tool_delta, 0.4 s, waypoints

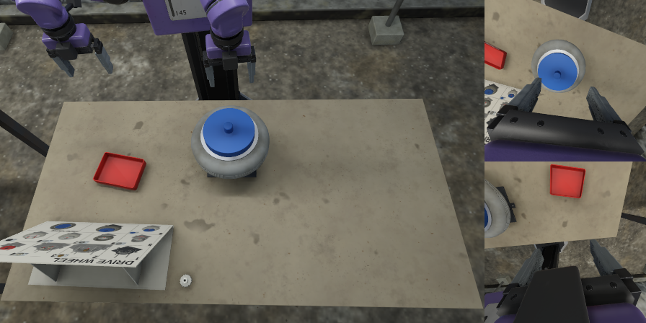R -428 607 559, 0 100 0, -100 0 -8, 94. L -47 594 506, 0 100 0, 99 0 11, 88. Base. Camera 957, -3 91 42, 100 3 0

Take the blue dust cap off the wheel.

R501496509500500574460 L480485565500500500462 B500500500
